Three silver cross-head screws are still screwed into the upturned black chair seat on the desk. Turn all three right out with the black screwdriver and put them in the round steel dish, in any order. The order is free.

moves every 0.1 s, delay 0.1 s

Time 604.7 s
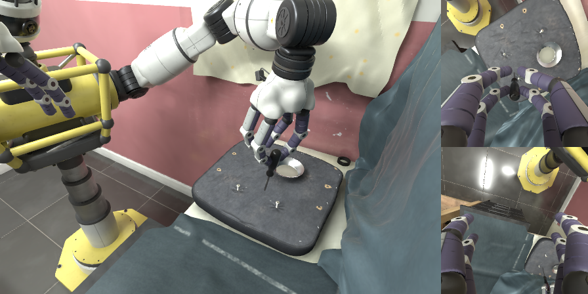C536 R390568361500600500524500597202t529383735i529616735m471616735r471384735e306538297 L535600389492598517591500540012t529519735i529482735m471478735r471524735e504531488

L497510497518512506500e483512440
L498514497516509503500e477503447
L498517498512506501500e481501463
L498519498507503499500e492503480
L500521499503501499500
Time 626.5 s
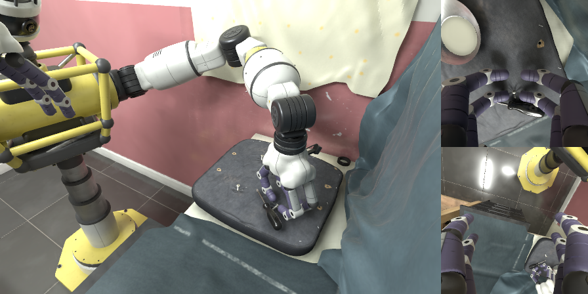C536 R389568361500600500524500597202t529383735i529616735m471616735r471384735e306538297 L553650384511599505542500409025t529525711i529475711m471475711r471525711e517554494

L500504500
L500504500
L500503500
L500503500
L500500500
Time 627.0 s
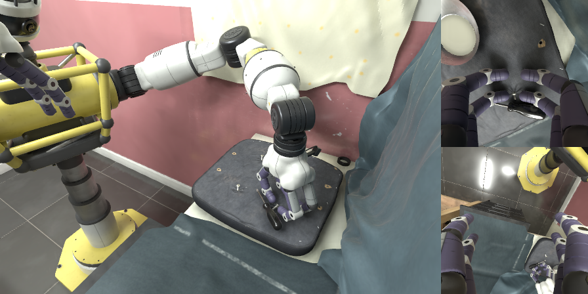C536 R389568361500600500524500597202t529383735i529616735m471616735r471384735e307538297 L553652384511599505542500409025t529525711i529475711m471475710r471525710e517554494

hold
Lr500501500
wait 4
L500501499
hold
L500502500
hold
hold
hold
Lr500500501
hold
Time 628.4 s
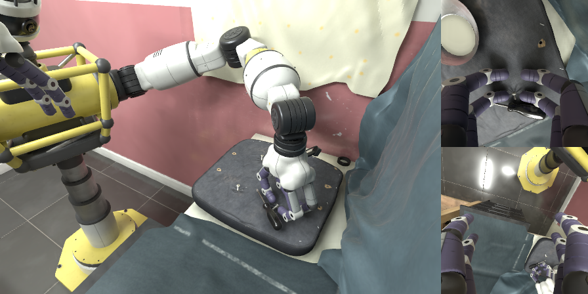C536 R389568361500600500524500597202t529383735i529616735m471616735r471384735e306538297 L553652384510599505542500409025t529525711i529475711m471475710r471525710e517555494

hold
Lt500495500i500505500r500495500
hold
Lt500495500i500505500r500495500
Lt500497500i500505500r500495500
Lt500497500i500505500r500495500
Lt500497500i500505500r500495500
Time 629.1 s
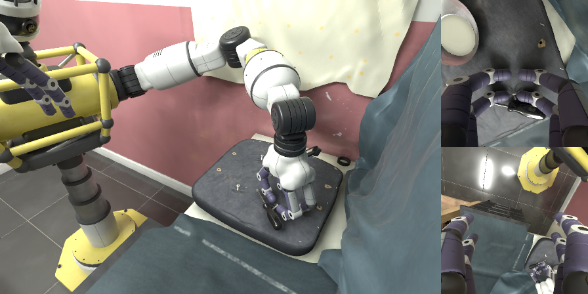C536 R389568361500600500524500597202t529383735i529616735m471616735r471384735e306538297 L553652384510599505542500409012t529519711i529482711m471475710r471519710e517555494

Lt500496500i500505500r500495501
Lt500496500i500505500r500495501
Lt500496500i500505500r500495500
Lt500496500i500504500r500496500
Lt500496500r500497500
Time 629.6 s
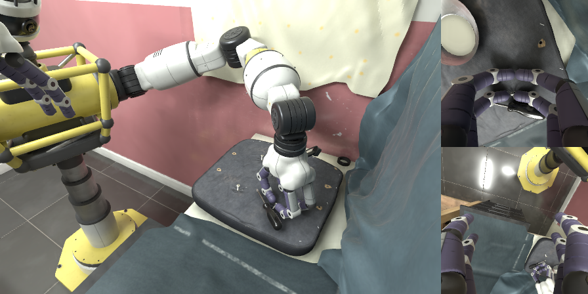C536 R389568361500600500524500597202t529383735i529616735m471616735r471384735e306538297 L553652384510599505542500409000t529513711i529489711m471475710r471510710e517555494

Lt500500499i500502499m500501500r500499500
Lt500500498i500503497m500503499r500499498
hold
Lt500498499i500504498m500504499r500498499
hold
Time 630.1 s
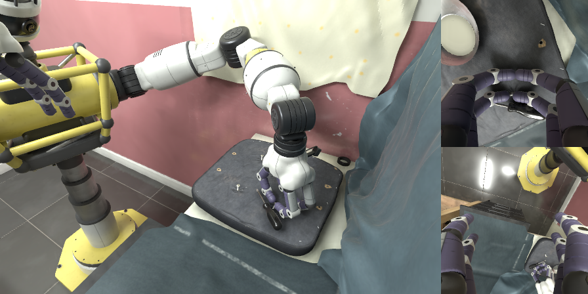C536 R389568361500600500524500597202t529383735i529616735m471616735r471384735e307538297 L553652384510599505542501409000t529513710i529490710m471475710r471509709e517555494

hold
Li500503499m500502500
hold
L500502500
hold
Lt500499499
hold
L500501499
Li500502499
L500500500
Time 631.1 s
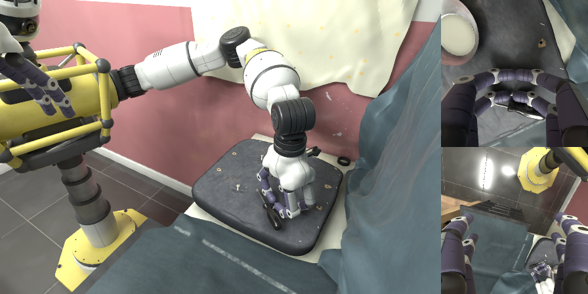C536 R389568361500600500524500597202t529383735i529616735m471616735r471384735e307538297 L553652384510599505542500409000t529513710i529491710m471477710r471508709e517555494

L500499500
L500499500
L500498500
L500497500t500499499
L500496500
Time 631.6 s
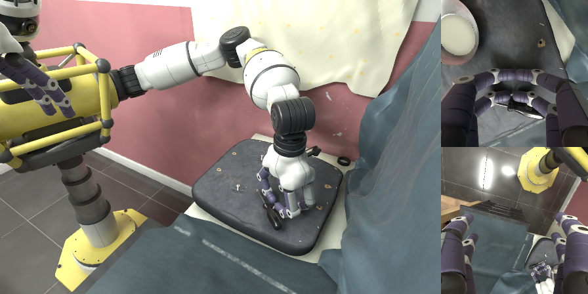C536 R389568361500600500524500597202t529383735i529616735m471616735r471384735e306538297 L553652384511599505542500409000t529513710i529491710m471478710r471508710e517554494

L500496500
L500496500
L500497500
hold
hold
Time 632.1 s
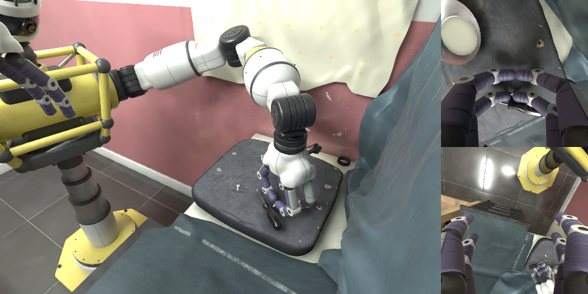C536 R389568361500600500524500597202t529383735i529616735m471616735r471384735e307538297 L553650384511599505542500409000t529513710i529491710m471478710r471508710e517554494

hold
L500499500
L500497500
L500493501
L501490502500499500500
L501487505500497499500
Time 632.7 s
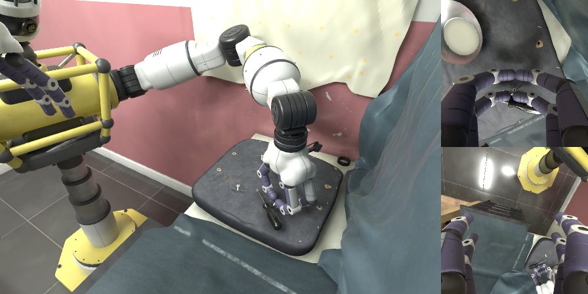C536 R389568361500600500524500597202t529383735i529616735m471616735r471384735e307538297 L553648384511599505542500409000t529513710i529491710m471478710r471508710e517553494

L502486509501495498500
L504486515502491497500
L506488521503487496500
L507492528504483495500i500501499
L509494532505480494500e496488509
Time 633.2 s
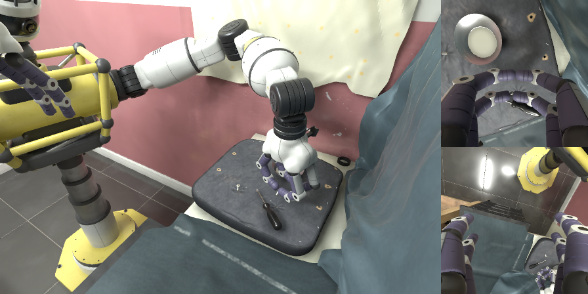C536 R389568361500600500524500597202t529383735i529616735m471616735r471384735e306538297 L555641392515598510557500418000t529513710i529491710m471478710r471508710e516549498

L510495535506478494500e496489505
L510496535507477495500e496491502
L509498535508477496500i500502499
L509498533508478496500
L510497533509478496500
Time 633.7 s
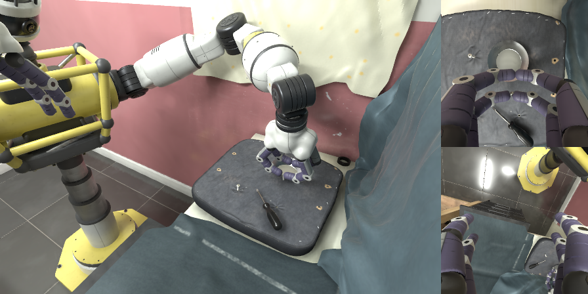C536 R389568361500600500524500597202t529383735i529616735m471616735r471384735e307538297 L561638414517594528587499451000t529513710i529490710m471478710r471508710e514544503

L511497533509477497500
L511499531509478498500
L510500529509480499500
L508501523508484499500
L506500517507488499500
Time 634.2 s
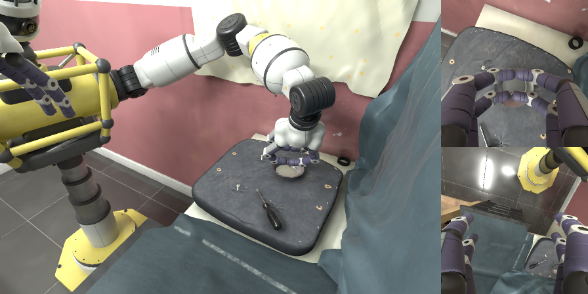C536 R390568361500600500524500597202t529383735i529616735m471616735r471384735e307538297 L565637430507590544599500485000t529513710i529490710m471478710r471508710e515545501

L504501510505492499500
L502502505503496500500
hold
hold
hold
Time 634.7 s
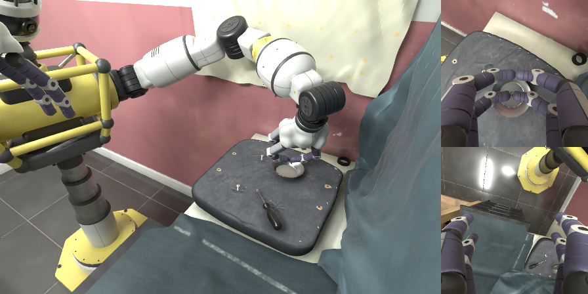C536 R390568361500600500524500597202t529383735i529616735m471616735r471384735e307538297 L566637434502587549600500496000t529513710i529490710m471478710r471508710e515547498

L500502500
L500506500e499499499
L500511500
L500513499
L501513499
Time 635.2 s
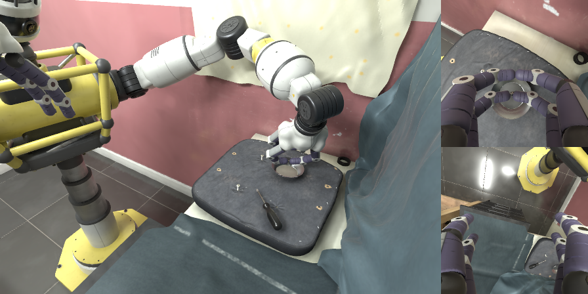C536 R389568361500600500524500597202t529383735i529616735m471616735r471384735e307538297 L566641434502587550600500496000t529513710i529490710m471478710r471508710e515547497

L501511500
L500507500
L499504500
L500504501
L501504501500500500500
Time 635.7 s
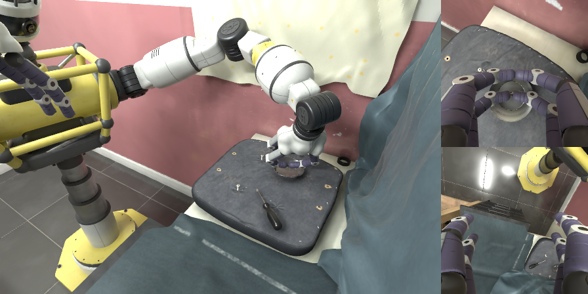C536 R389568361500600500524500597202t529383735i529616735m471616735r471384735e307538297 L566644433503587549600499495000t529513710i529490710m471478710r471508709e515549497

hold
hold
hold
L500501500500500500500
hold
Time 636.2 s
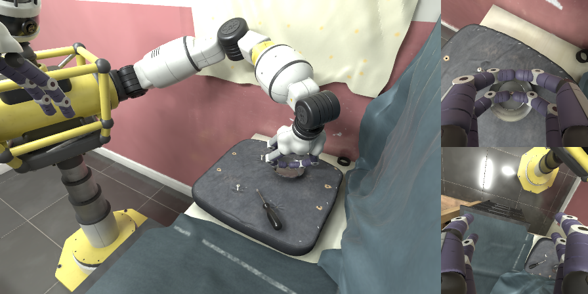C536 R389568361500600500524500597202t529383735i529616735m471616735r471384735e307538297 L566644433503587548600499495000t529513710i529490710m471477710r471507709e516549498

hold
hold
L500500500500500500500
hold
hold
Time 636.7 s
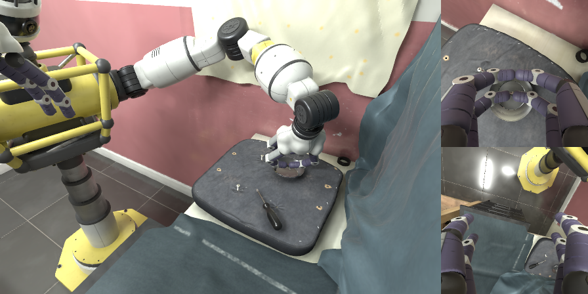C536 R389568361500600500524500597202t529383735i529616735m471616735r471384735e307538297 L566644433504588548600498495000t529513710i529490710m471478710r471508710e516548499

Li500503499
Li500502499
Lt500502500i500498500r500504500
Lt500507500i500490500m500500501r500511501
Lt500510501i500487500m500499501r500514501
Lr500514502
Lr500511501
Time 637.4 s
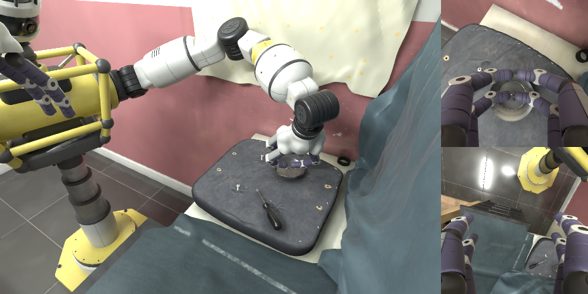C536 R389568361500600500524500597202t529383735i529616735m471616735r471384735e307538297 L566644433504588548600498495016t529521711i529480710m471478710r471518710e515548499

Lt500501500r500507501
Lm500499500r500505501
Lr500504501
Lr500503501
Lr500502501
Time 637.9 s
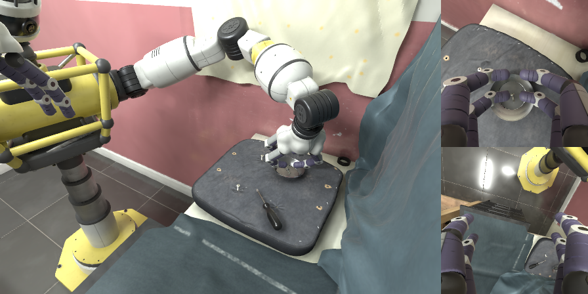C536 R389568361500600500524500597202t529383735i529616735m471616735r471384735e307538297 L566644433504588548600498495021t529524711i529477710m471477710r471525710e516548499

hold
Lm500498500r500501501
Lr500500502
hold
Lm500499501r500499502
L501501501501500501500r500499501
L500498501502499502500
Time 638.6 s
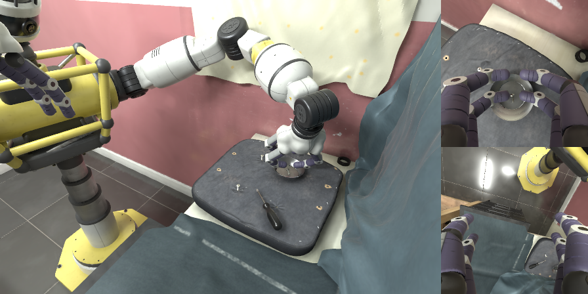C536 R389568361500600500524500597202t529383735i529616735m471616735r471384735e307538297 L566644433504588548600498495021t529523711i529477710m471476711r471525712e515548499

L498492500m500501500r500499500
L495486498r500499499
L488481494
L480483489
L471488484500499500500
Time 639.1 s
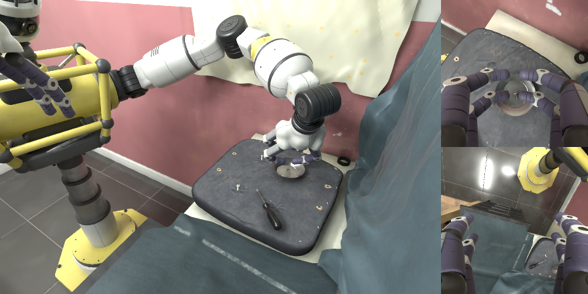C536 R389568361500600500524500597202t529383735i529616735m471616735r471384735e307538297 L561637431502587549600499496021t529523711i529477710m471476711r471523711e514545497

L464492481499499500500
L460495479499499501500e493490491
L457497477499498501500
L456498476
L456498476499498502500
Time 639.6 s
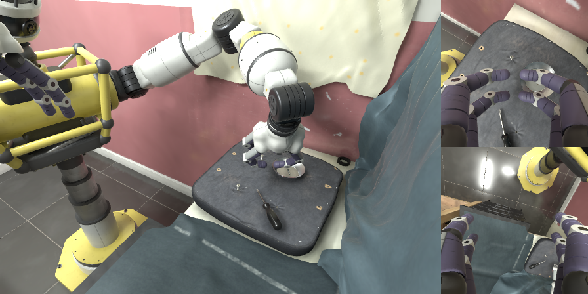C536 R389568361500600500524500597202t529383735i529616735m471616735r471384735e307539297 L540634419503588548600498498021t529523711i529477710m471476711r471523711e510540493

L456499476498498502500
L458500477e493493485
L463500479499499502500
L471500484499498502500
L481502490
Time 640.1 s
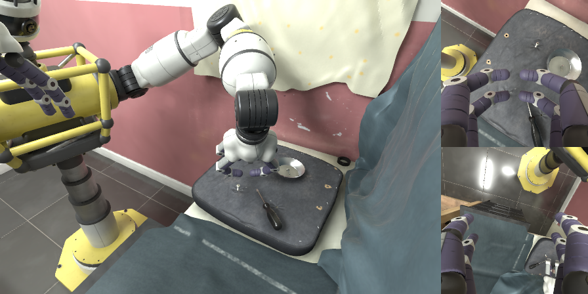C536 R389568361500600500524500597202t529383735i529616735m471616735r471384735e307538297 L520633409502589546600498499021t529523711i529477710m471476711r471523711e507537486

L490501495
L495501497
hold
hold
hold
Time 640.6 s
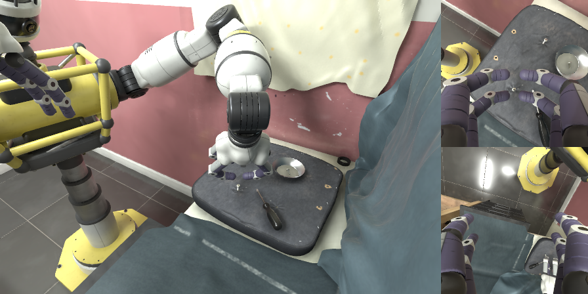C536 R389568361500600500524500597202t529383735i529616735m471616735r471384735e307538297 L516634406500589546600499501021t529523711i529477710m471476711r471523711e506537484

Lt500491504i500506502m500506502r500494502
Lt500492506
Lt500491504i500506502m500506502r500494502
Lt500490501i500506502m500506502r500494502
Lt500492501i500506502m500506502r500494502
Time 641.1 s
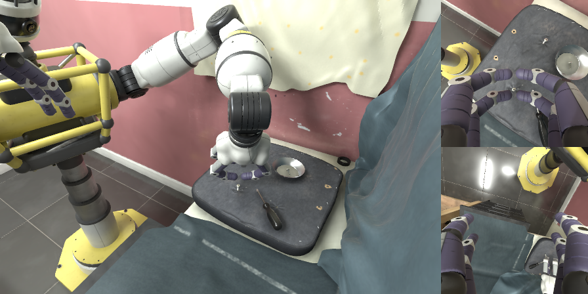C536 R389568361500600500524500597202t529383735i529616735m471616735r471384735e307538297 L516634406500589546600500501005t529514716i529483713m471483713r471517713e506537484

Li500506501m500506501r500494501
Lt500499502i500506501m500506501r500494501
Li500506501m500506501r500494501
Lt500500501i500506501m500506501r500494501
Lt500499501i500506501m500506501r500495501
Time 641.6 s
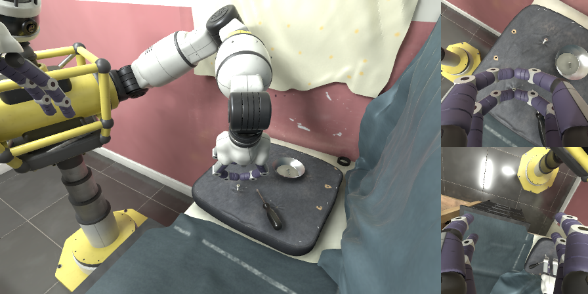C536 R389568361500600500524500597202t529383735i529616735m471616735r471384735e307538297 L516634406500589546600500501000t529511720i529489719m471489719r471511719e506537484

Li500505502m500504502r500496502
Lt500498500i500503502m500503502r500497502
Lt500498499i500501502m500501502r500498502
Lt500510506i500488509m500488509r500512509
Lt500540516i500454519m500455518r500544518
Lt500574518i500422517m500419516r500577516
Lt500577508i500419505m500415504r500580505
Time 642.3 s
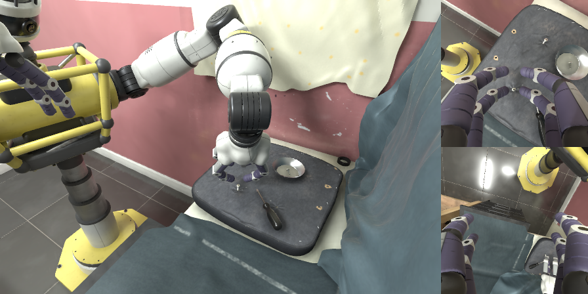C536 R389568361500600500524500597202t529383735i529616735m471616735r471384735e307538297 L516634406500589546600500501083t529554739i529446740m471445740r471554740e506537484

Lt500557497i500438494m500444495r500563494
Lt500528494i500467493m500470493
Lt500516496
hold
Lt500505499
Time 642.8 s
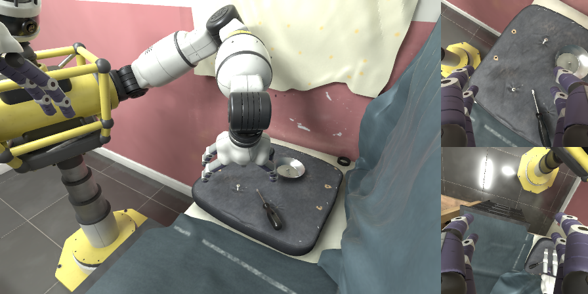C536 R389568361500600500524500597202t529383735i529616735m471616735r471384735e307538297 L516634406500589546600500501202t529616735i529384735m471384735r471616734e506537484

Lt500503499r500501500
Lt500497500i500502500m500502500r500497500
Lt500498500i500505501m500505501r500494501
Lt500477508i500515505m500515505r500485505
Lt500477507i500515504m500515504r500485504
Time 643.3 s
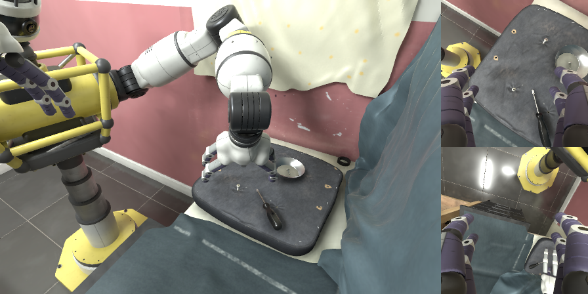C536 R389568361500600500524500597202t529383735i529616735m471616735r471384735e307538297 L516634406500589546600500501202t529614735i529387735m471387735r471612735e506537484

Lt500477507i500515504m500515504r500485504
Lt500476504i500515503m500515503r500485503
Lt500476504i500516503m500516503r500484503
Lt500476502i500516502m500516502r500484502
Lt500476501i500516502m500516502r500484502
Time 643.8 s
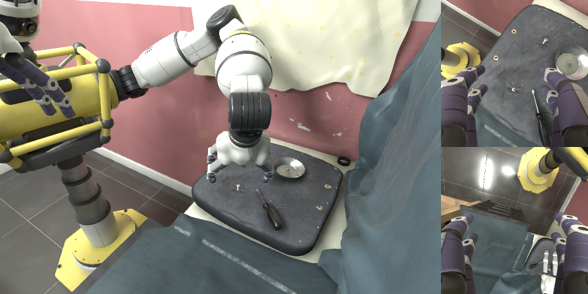C536 R389568361500600500524500597202t529383735i529616735m471616735r471384735e307538297 L516634406500589546600500501134t529572745i529413741m471413741r471587741e506537484

Lt500482499i500516501m500516501r500484501
Lt500487499i500516501m500516501r500484501
Lt500491498i500516500m500516500r500484500
Lt500490497i500515500m500515500r500485500
Lt500484494i500500499m500500499r500500499
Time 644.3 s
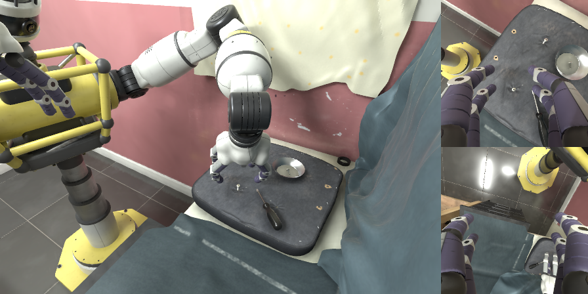C536 R389568361500600500524500597202t529383735i529616735m471616735r471384735e307538297 L516634406500589546600500501079t529544744i529440743m471440743r471560743e506537484

L500501500t500480491i500472492m500473492r500527492
L500504500i500483492m500483492r500517492
L500509500t500493496i500485493m500485493r500513493
L500513499i500504497m500505497r500495497
L500514499i500510500m500510500r500489500
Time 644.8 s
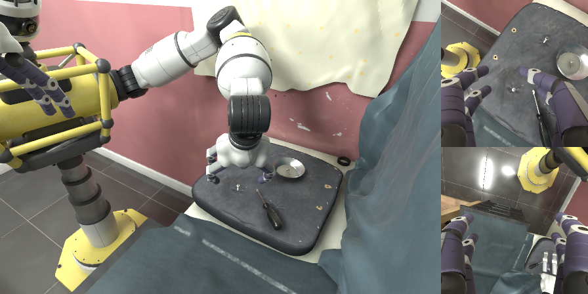C536 R389568361500600500524500597202t529383735i529616735m471616735r471384735e307538297 L516637406500589546600499501078t529525735i529421735m471421735r471577735e507538483

L500512499i500512500m500512500r500487500
L500510500499500500500i500512500m500512500r500488500
L500508500i500512500m500512500r500488500
L500506500i500512500m500512500r500488500
Li500512500m500512500r500488500
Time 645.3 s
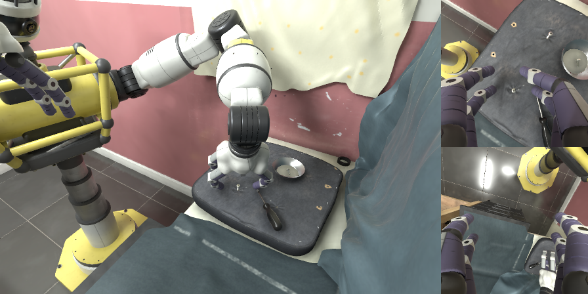C536 R389568361500600500524500597202t529383735i529616735m471616735r471384735e307538297 L516642406500589545600499501060t529525734i529439735m471439735r471559735e508540483

L500501500i500512500m500512500r500488500
Li500512500m500512500r500488500
Li500512500m500512500r500488500
Li500512500m500512500r500488500
Li500512500m500512500r500488500
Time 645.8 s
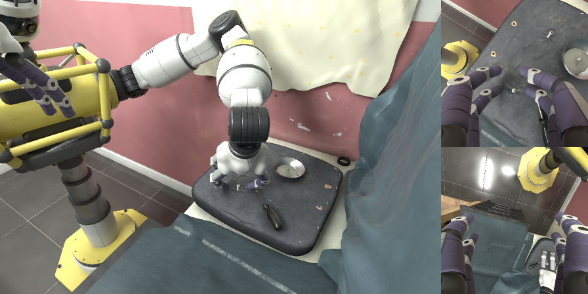C536 R389568361500600500524500597202t529383735i529616735m471616735r471384735e307538297 L516643406500589545600500501040t529525734i529459735m471458735r471539735e508541483

Li500512500m500512500r500488500
Li500513500m500512500r500490500
Li500506500m500511500r500495500
Lt500498500i500506500m500505500r500495500
Lt500495500i500506500m500505500r500495500
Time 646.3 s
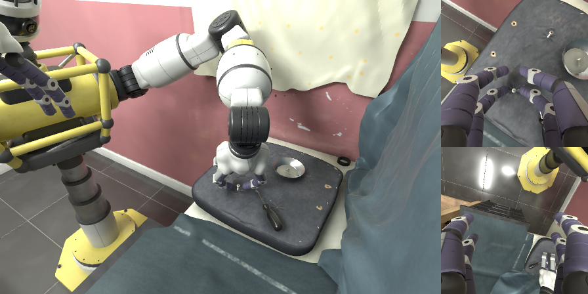C536 R389568361500600500524500597202t529383735i529616735m471616735r471384735e307538297 L516643406500589545600500501026t529525734i529473735m471473735r471526735e508541483

L501500500m500505500r500495500
Lt500495500i500506500m500505500r500495500
L500500500t500495500i500506500m500506500r500495500
Lt500495500i500506500m500505500r500495500
Lt500495500i500506500m500505500r500495500
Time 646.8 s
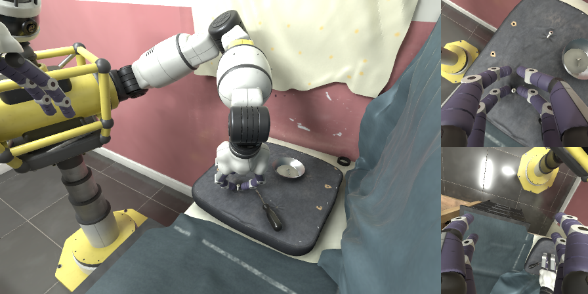C536 R389568361500600500524500597202t529383735i529616735m471616735r471384735e307538297 L516643406500589545600500501008t529516734i529483735m471480735r471518735e508541483

Lt500495500i500506500m500506500r500495500
Lt500495500i500506500m500501500r500499500
Lt500500499i500502499m500503499r500497499
Lt500498498i500505497m500507497r500493497
L500500500t500499499i500504498m500506498r500494498
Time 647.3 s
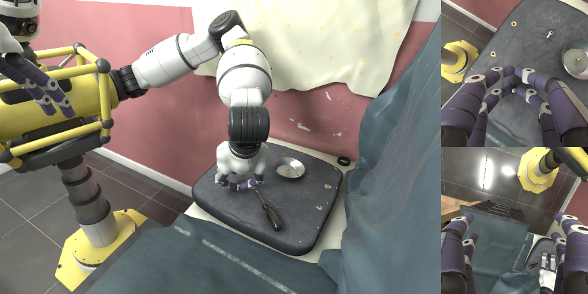C536 R389568361500600500524500597202t529383735i529616735m471616735r471384735e307538297 L516643406500589545600500501000t529512734i529489734m471482735r471515735e508541483

L500498500t500496499i500506497m500508497r500492497
L500497500t500499500i500502499m500502499r500498499
L500497500r500498499
L500497500m500502499
L500496500
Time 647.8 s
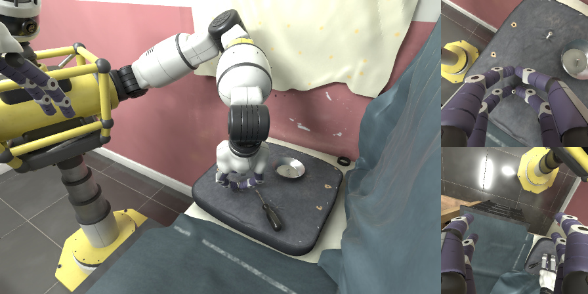C536 R389568361500600500524500597202t529383735i529616735m471616735r471384735e307538297 L516642406500589545600499501000t529512734i529489734m471485734r471513734e508540483

L500495500
L500495500
L502492501
L504488503e497493502
L510486506500499500500
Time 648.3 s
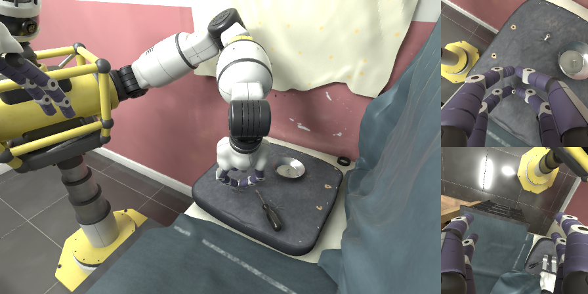C536 R390568361500600500524500597202t529383735i529616735m471616735r471384735e307538297 L517638406500589545600500501000t529512734i529489734m471485734r471513734e508539484

L517486510
L527490515500498500500
L533494519
L535497521501498500500
L538499522501498499500e505504514
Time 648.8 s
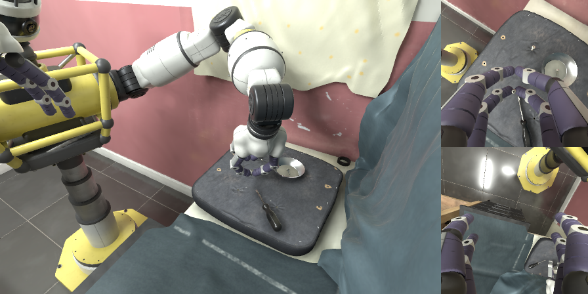C536 R389568361500600500524500597202t529383735i529616735m471616735r471384735e307538297 L529633414498589545600500504000t529512734i529489734m471485734r471513734e509539490

L538500522500498499500e505504513
L539499522500498499500e505505513
L539499522501498499500e505506511
L538500523501498499500e505506510
L535501520e504505508
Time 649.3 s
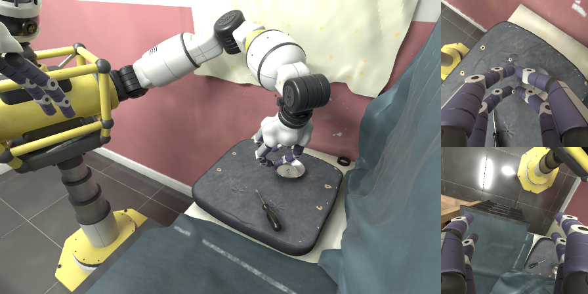C536 R389568361500600500524500597202t529383735i529616735m471616735r471384735e306538297 L550632426495589545600501509000t529512734i529489734m471485734r471513734e512542497

L532503518501499498500e503505506
L524508513501499498500
L516513509
L508514504500500498500
L503514501
